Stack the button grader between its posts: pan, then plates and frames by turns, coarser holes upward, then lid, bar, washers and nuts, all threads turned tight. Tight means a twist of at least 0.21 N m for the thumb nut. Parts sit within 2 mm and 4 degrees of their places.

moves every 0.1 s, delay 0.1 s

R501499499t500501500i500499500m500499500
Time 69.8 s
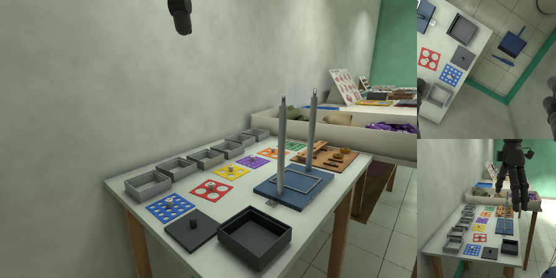C517 R483482307500600500466500406153t500408677i515590678m485590678e575376368

R503505499t500509500i500491500m500491500
R507513501t500512500i500488500m500488500
R512524503t500511499i500489499m500489499
R516533506t500508499i500490499m500490499
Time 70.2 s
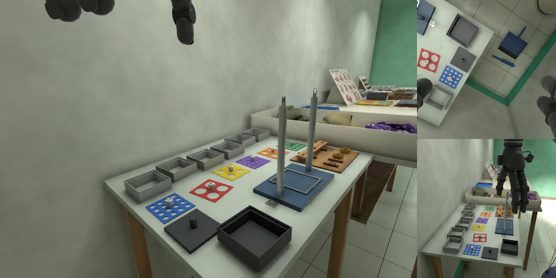C517 R485487308500600500466500406139t500418677i515580679m485580679e575377370

R517536507500496500500t500507500i500489500m500489500e498517519
R516534506500490499500t500506500i500490500m500490500e498513514
R515530505500485498500t500506500i500495500m500495500e497512511
R514530504499483498500t500507500i500497500m500497500e497513510
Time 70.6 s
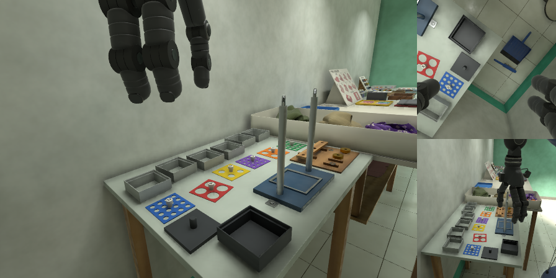C517 R492502312501600500476501403118t500427677i515567678m485567678e574383378

R514531505499483498500t500501501i500496501m500496501
R514530505500483498500t500512502i500486501m500486501
R514529505500483499500t500501500i500499500m500499500
R514530505500483499500t500512500i500493500m500493500
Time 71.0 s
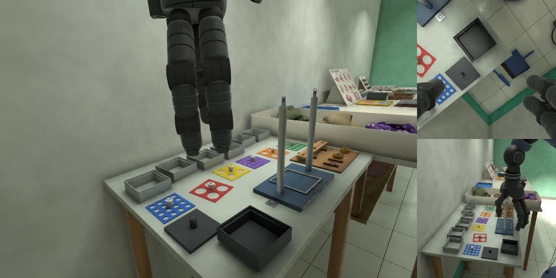C517 R498516315504600500502500400101t500436678i515559679m485559679e573388381

R515530504500483498500t500497498i500506499m500506499e494510501
R514530504501483498500t500497499e493509498
R514529504501483498500e493511500
R514530505500483498500i500503500m500503500e494511500
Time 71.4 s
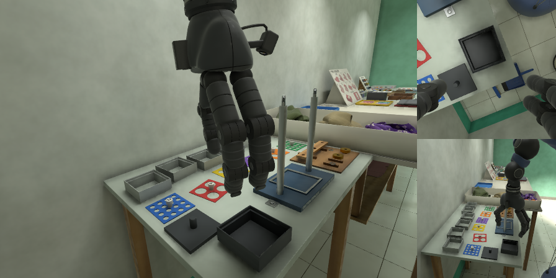C517 R504530317507600502529500404106t500435677i515563678m485563678e571392382

R514531505500483499500e493512499
R514530504501483499500
R514529504501484499500
R515530504501484498500e491525506
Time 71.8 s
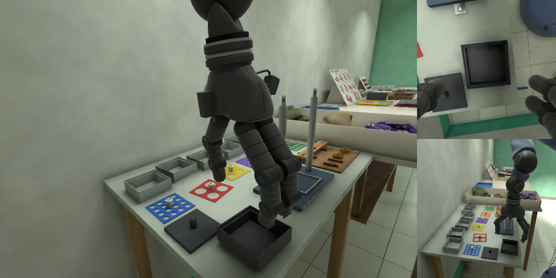C517 R510545320508600505553500415109t500434677i515565678m485565678e568397382

R513526504501488499500e492530511
R509519503
R506510501
hold
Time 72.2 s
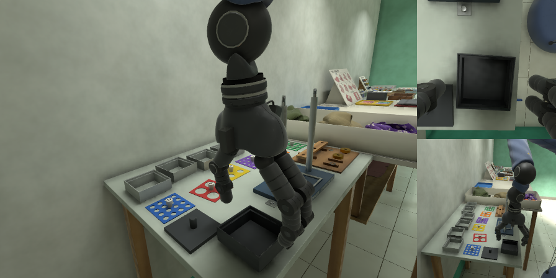C517 R514555323509599507564500423109t500434677i515565678m485565678e565406385

hold
hold
hold
hold
hold
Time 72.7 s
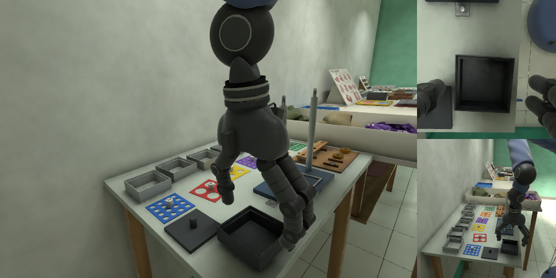C517 R515556323509599507564500423109t500434677i515565678m485565678e565406385

R501498499
R501498498
hold
hold
Rt500502500
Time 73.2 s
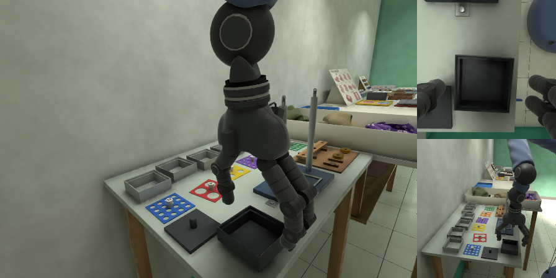C517 R515555322508599507564500423109t500434677i515565678m485565678e565406385

R500504499t500507500i500495500m500495500
R499510499t500506500
R499515499501499500500t500503500i500495500m500495500
R499516500t500501500i500495500m500495500
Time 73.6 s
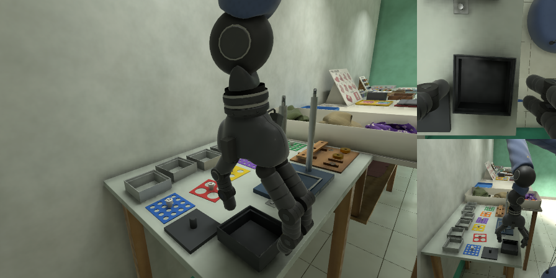C517 R515559322509599507564500423099t500439677i515561678m485561678e564408385

R500514499500500500500i500495500m500495500
R501510499t500502500i500495500m500495500
R501505499t500503500i500495500m500495500
R500501499t500503500i500495500m500495500e499510504
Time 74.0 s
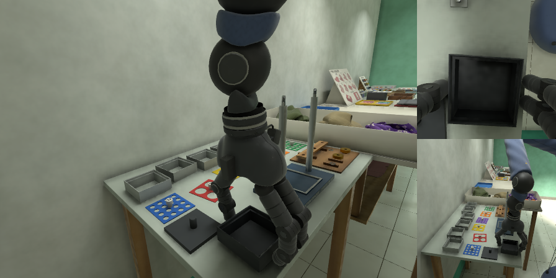C517 R514565323509599507564500423093t500440677i515556678m485556678e562413385

Rt500503500i500495500m500495500e499509504
Rt500503500i500495500m500495500
Rt500501500i500499500m500499500
Rt500504500i500498500m500498500
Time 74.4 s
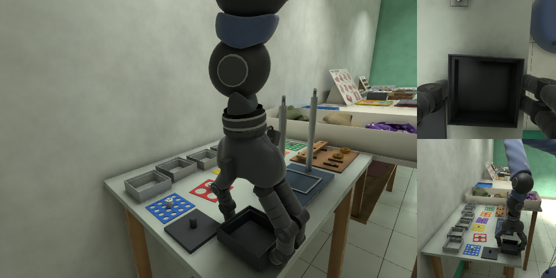C517 R514565323509599507564500424087t500442677i515552678m485552678e562415386

R501499499t500508500i500495500m500495500
Rt500510500i500494500m500494500
R501498499t500510500i500492500m500492500
R501490498
R503481498i500492499m500492499
R514479499
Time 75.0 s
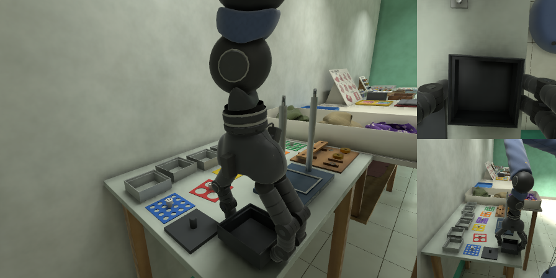C517 R514562323509599507564500424086t500443677i515551678m485551678e563414386

R527482500
R539486501e514488514
R547490501500499500500
R550494503
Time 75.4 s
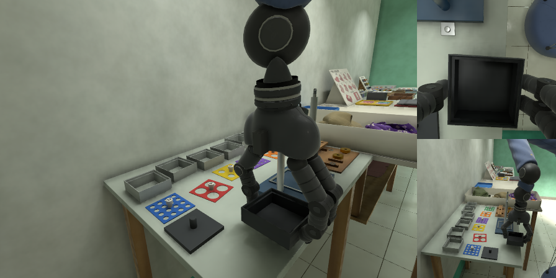C517 R528556324508599508565501424085t500443677i515551678m485551678e568408391

R550496507500499499500
R548497512e519496522
R546498517500499499500e522495525
R543499523500499499500e525498529
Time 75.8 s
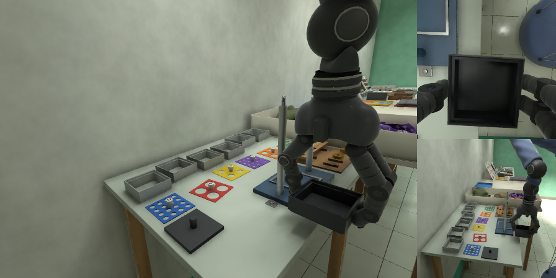C517 R549555329508599508566501425086t500443677i515551678m485551678e576405401

R540500529500499499500e528500531
R528500536500499499500e531502532
R513499542e533505533
R497499545501499499500e534522541
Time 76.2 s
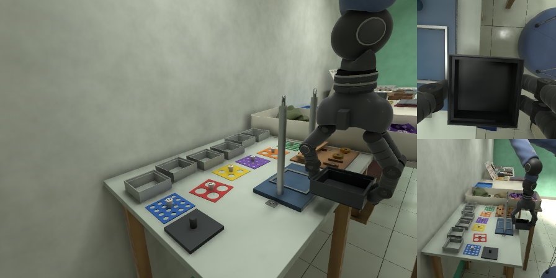C517 R563555347508599507567500426086t500443677i515551678m485551678e592404420

R485499544e532538544
R479500541e525530532
R478499534e515510515
R482498523e508502507
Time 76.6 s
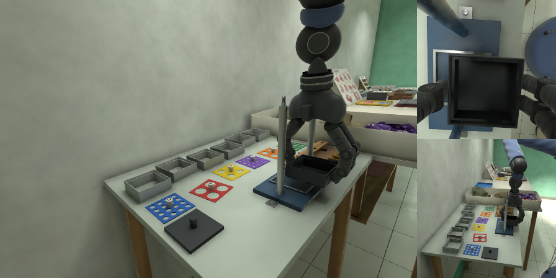C517 R556555363509599507568499426085t500443677i515551678m485551678e601414432

R487497514e504502504
R494498506e502501502
Re501501501
hold
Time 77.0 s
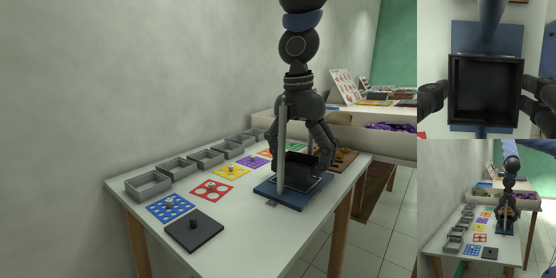C517 R551555369509599508568500426085t500443677i515551678m485551678e603415434

hold
hold
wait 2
R500499498
hold
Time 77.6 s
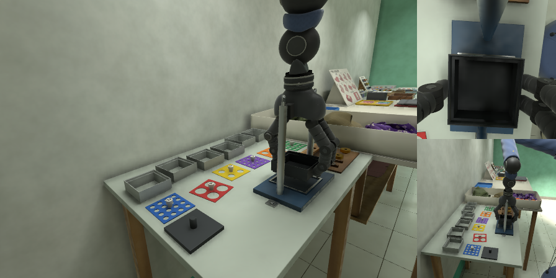C517 R551555369509599508568500426085t500443677i515551678m485551678e603415434

hold
hold
R500507499
R499516499
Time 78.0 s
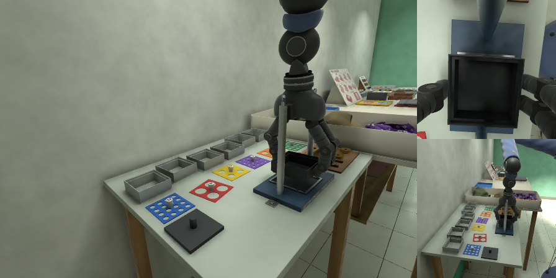C517 R551555369509599508568500426085t500443677i515551678m485551678e603415434

R500516499
R500510498
R501504498
hold
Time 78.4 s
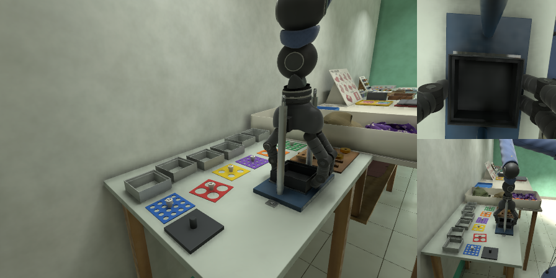C517 R550562369509599508568500426085t500443677i515551678m485551678e600419433

hold
hold
R500500499t500507500i500494500m500494500e500499500
Rt500502500i500498500m500498500
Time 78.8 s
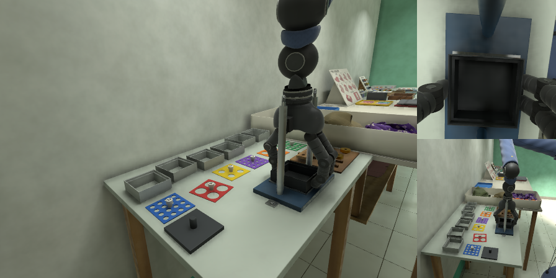C517 R551562369509599508568500426085t500443677i515551678m485551678e601420434

Rt500499500i500501500m500501500
R500498499t500498500i500502500m500502500
R500491499t500497500i500503500m500503500
R501482499t500496500i500504500m500504500
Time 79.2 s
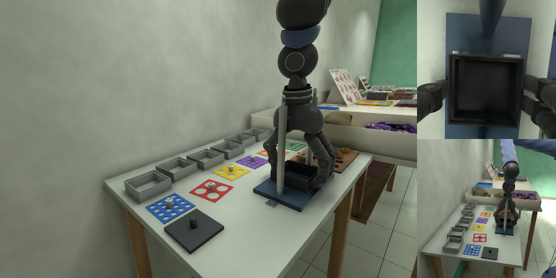C517 R550562369509599508568500426089t500441677i515553678m485553678e600419433

R501479499t500492500i500510500m500510500
R501482498t500496500
R500490499t500498500
hold
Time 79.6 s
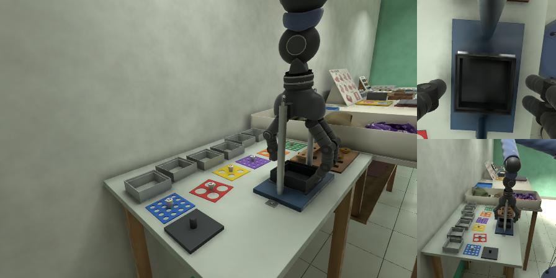C517 R550554369508599508568500426104t500435677i515562678m485562678e603415434

R501499499
Rm500501500
hold
hold
R496493505t500511500i500491500m500491500
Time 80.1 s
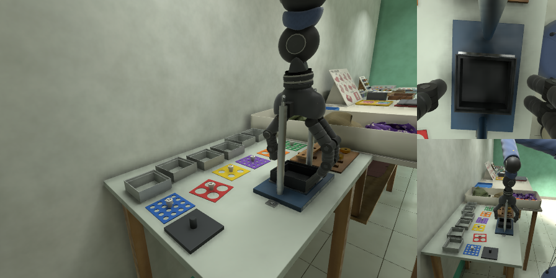C517 R551554369509599508568500426105t500436677i515563678m485563678e603414434

R491488512t500512500i500488500m500488500
R485489523499497501500i500488500m500488500e511496505
R480493533498494501500t500505500i500488500m500488500e515498509
R480497541497490502500t500503500i500488500m500488500e519502512
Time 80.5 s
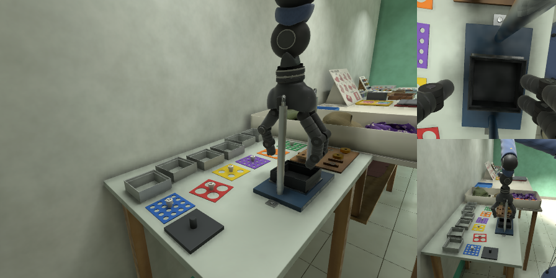C517 R545551377508599507570500429082t500447677i515551678m485552678e608412436

R483502544497487502500t500504500i500488500m500488500e524517520
R487505546496486503500t500511500i500488500m500488500e528526524
R490507546496487503500t500512500i500488500m500488500e525522520
R491506543497488502500t500512500i500488500m500488500
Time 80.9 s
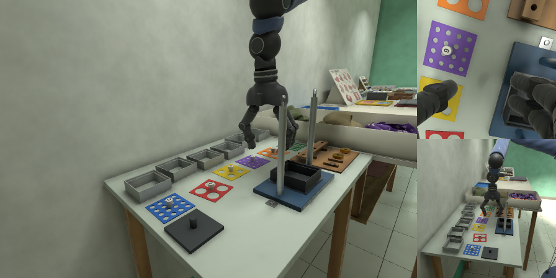C517 R538552394505600503581497441065t500452677i515539678m485539678e616418443

R492506538498489502500t500512500i500495500m500494500e515518512
R493505528499492502500t500513500i500495500m500495500e512522511
R496503517499497501500t500502499i500498500m500498500e505517506
R498500508500499500500t500503498i500493499m500494499
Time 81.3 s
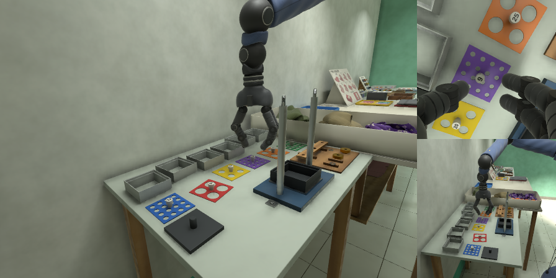C517 R533555411503600498589496455039t500468677i515529678m485529678e623425449

Rt500502500i500499500m500499500
R500498498t500507499i500498499m500498499
Rt500509499i500497499m500497499
R501500498t500504500i500496500m500496500
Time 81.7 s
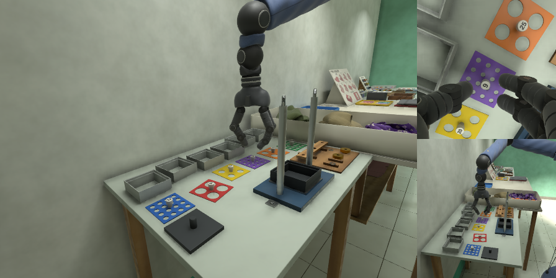C517 R532556413503600498590496456031t500472676i515525678m485526678e624426449

R500504498t500502501i500497501m500497501
R500510497t500502501i500497501m500497501
R500514497t500503501i500496501m500496501
R501516498t500504500i500495500m500495500
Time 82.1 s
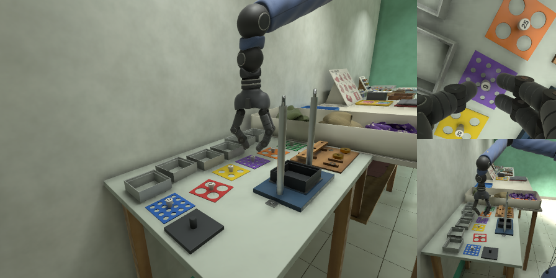C517 R532558413503600498590496456023t500477676i515522678m485522678e623427449

R500513499t500505500i500495500m500495500
R501510499t500505500i500494500m500494500
R501505498t500505500i500495500m500495500
R501501498t500505500i500495500m500495500
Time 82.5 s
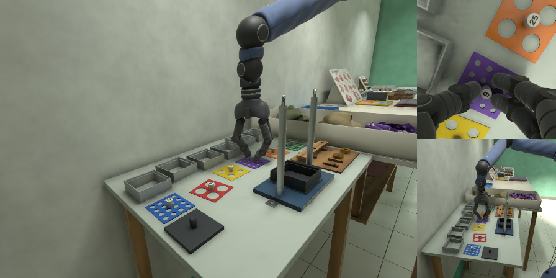C517 R532565413503600498590496456011t500482676i515516678m485516678e621431449

Rt500499500i500494500m500500499
Ri500495500m500500499
R500500499t500503499i500499499m500496499
Rt500505499i500500499
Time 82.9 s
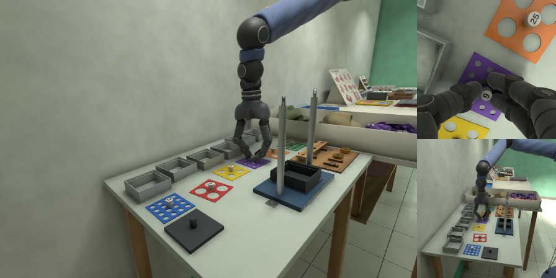C517 R532566412503600498590496456008t500483677i515509678m485516678e621432449

hold
R501498499m500496499
R501497499
R501488498
